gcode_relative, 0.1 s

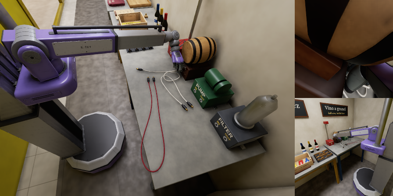R 812 -13 863, 5 -15 -99, -13 -98 14, 15, tips 14 31 122, 24 62 123, 6 60 123, -8 29 64, -18 31 56. Base. Camera 327 -634 1522, 21 55 -80, 94 -35 1

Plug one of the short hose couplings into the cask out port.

G91 G1 X-2.3 Y0.5 Z2.8 A0.0 B0.0 C0.0 S27.9
M100 (thumb) 0.5 -3.7 0.3
M100 (index) 0.0 4.0 0.0
M100 (middle) 0.0 4.5 -0.5
M100 (ring) -0.1 -0.5 3.1
M100 (little) -0.2 0.0 3.9
